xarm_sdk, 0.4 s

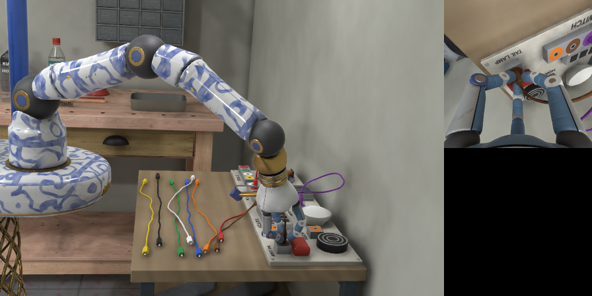R 693 -129 51, 22 26 -94, 56 76 34, 10, tips 0 -12 142, 10 10 144, -12 6 145. Base. Camera 665 -1264 562, -10 96 -27, 99 13 6
arm.set_servo_cartesian([692.9, -128.6, 51.2, 160.3, 1.2, 143.2])
arm.set_gripper_position(62)
arm.move_thumb(0.0, -12.3, 141.7)
arm.move_index(9.7, 9.6, 144.5)
arm.move_middle(-12.3, 6.2, 144.5)
base.move(0.0, 0.0, 0.0)

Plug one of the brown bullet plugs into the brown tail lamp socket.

arm.set_servo_cartesian([687.1, -136.0, 66.1, 160.4, 1.2, 143.2])
arm.set_gripper_position(163)
arm.move_thumb(0.0, -25.6, 144.7)
arm.move_index(22.0, 14.7, 145.0)
arm.move_middle(-22.5, 13.2, 145.1)
